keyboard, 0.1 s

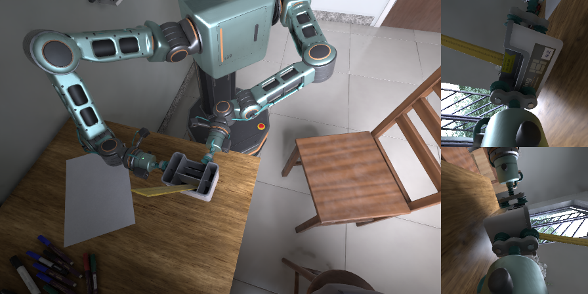R -172 576 243, 95 8 -29, 7 -100 -3, 0. L -66 576 252, -29 8 -95, 3 100 7, 0. Camera 663, -4 88 48, 100 5 0

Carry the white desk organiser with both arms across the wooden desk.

R> a1 f8 L> f8 w1
